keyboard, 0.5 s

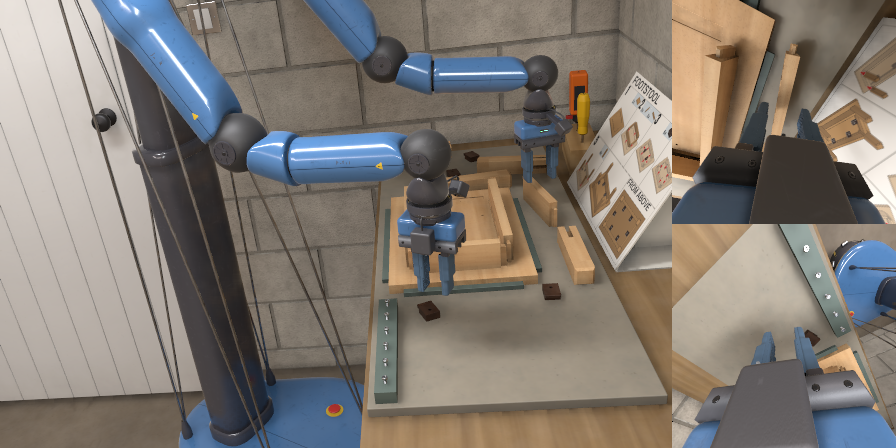R 81 608 969, 0 100 0, -88 0 48, 30. L 365 643 1424, 0 100 0, 99 0 14, 44. Base. Camera 753, -6 44 89, 99 13 0

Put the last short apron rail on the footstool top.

L> a1 f34 s4 x9
